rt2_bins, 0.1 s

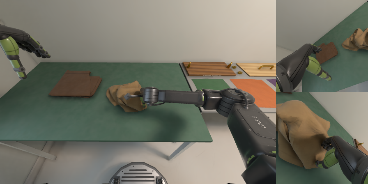R 502 -33 779, 5 -1 -100, 100 6 5, 58, tips 15 11 124, 20 85 125, 4 82 126, -12 80 122, -27 79 109. L 401 341 1115, 0 0 -100, -100 0 0, 96, tips 15 12 123, 21 -106 124, 4 -106 125, -13 -107 122, -28 -104 102. Base. Head 0 48. Camera 100 2 1312, 67 0 -74, 0 -100 0

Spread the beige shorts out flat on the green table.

0 128 128 128 128 128 128 151 128 129 128 128 128 128 128 127 128 128 127 128 128 127 128 128 128 128 128 128 128 0 128 128 128 128 128 128 128 128 128 128 128 128 128 128 128 128 128 128 128 128
